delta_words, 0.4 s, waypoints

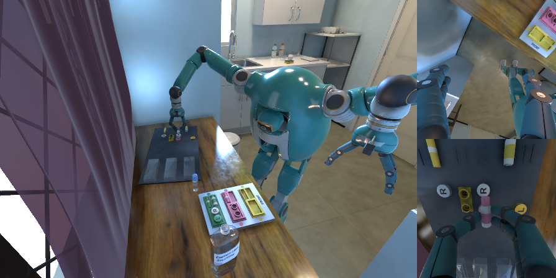R -200 608 1110, -2 100 -1, 99 2 11, 14, tips 0 -17 145, 12 15 146, -12 14 147. L 411 386 430, 0 100 0, -68 0 73, 126, tips 0 75 145, 12 -74 147, -12 -74 147. Base. Camera 689, -1 53 85, 100 2 0

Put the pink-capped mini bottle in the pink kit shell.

R right 74 up 8 near 132 tipnear 2 ccw 2 tipleft 1 close 14t500510496i500493498m500492497 L right 0
